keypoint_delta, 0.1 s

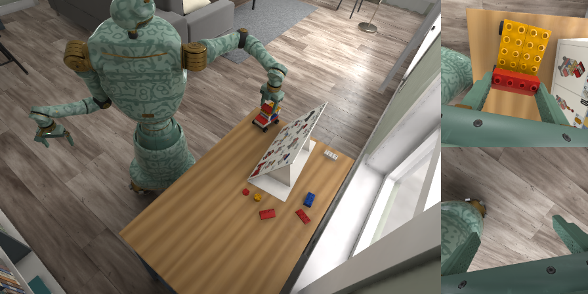R -778 1060 844, 0 100 -1, -99 0 -14, 110. L 296 873 984, -1 100 0, 67 0 -74, 63. Base. Camera 1741, 4 78 63, 100 -6 0

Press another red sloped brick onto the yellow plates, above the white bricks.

L499503500496500507508501492 B500500500
